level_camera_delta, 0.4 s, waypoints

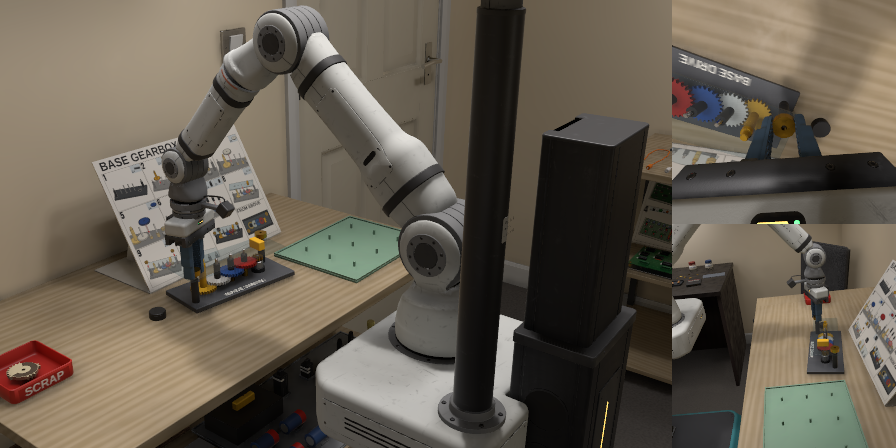R -288 665 1406, 0 100 0, -36 0 -93, 25. Base. Camera 1511, 0 37 93, 100 0 0

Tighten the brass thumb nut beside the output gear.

R500500500500500500511 B500500500
